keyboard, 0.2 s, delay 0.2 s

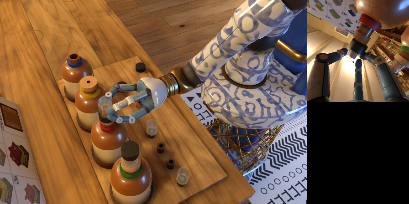R -77 512 401, -85 0 -53, 53 -1 -85, 25, tips 0 -36 148, 10 7 148, -10 8 147. Base. Camera 744, 4 76 64, 100 -5 0

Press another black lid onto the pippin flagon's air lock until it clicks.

> r11 x15
